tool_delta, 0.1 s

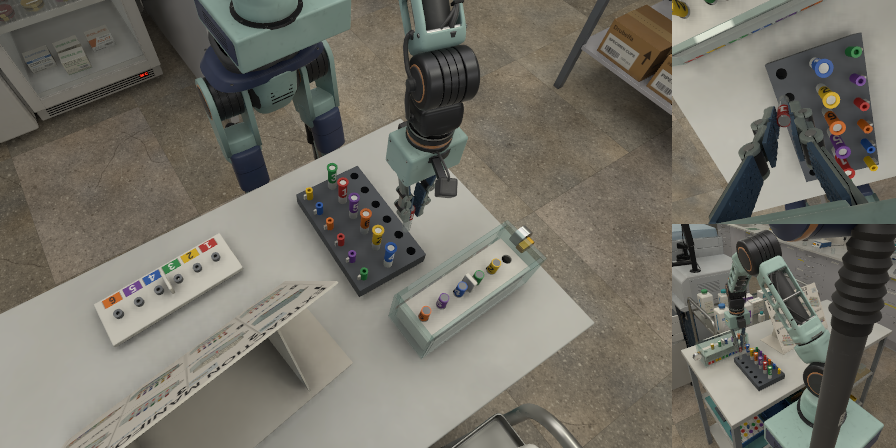R 128 663 431, 0 100 -1, -89 0 -46, 14. Base. Camera 792, 0 86 51, 100 0 0

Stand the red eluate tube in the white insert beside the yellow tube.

R525477473499500528496 B500500500
